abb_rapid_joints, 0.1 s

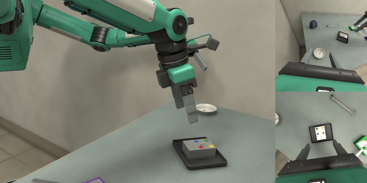R joints -12 110 -5 111 -85 53 29, 505 -538 126, 26 -3 -96, -8 -100 1, 80. L joints 64 0 -61 69 -103 51 -26, 682 -233 139, 17 -82 -54, -98 -20 0, 60. Torso joints 581. Camera 209 -1146 408, 26 91 -33, 96 -28 0
T_ROB_R: MoveAbsJ [-12.4,110.4,-5.0,111.1,-85.2,52.9,28.7], vmax, fine, tool0;
T_ROB_R: g_MoveTo 79.7;
T_ROB_L: MoveAbsJ [64.2,0.5,-61.4,69.0,-102.8,50.9,-26.5], vmax, fine, tool0;
T_ROB_L: g_MoveTo 60.0;
Set_torso [581.5];

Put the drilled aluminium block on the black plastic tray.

T_ROB_R: MoveAbsJ [-11.6,110.6,-5.4,111.2,-84.8,53.4,28.5], vmax, fine, tool0;
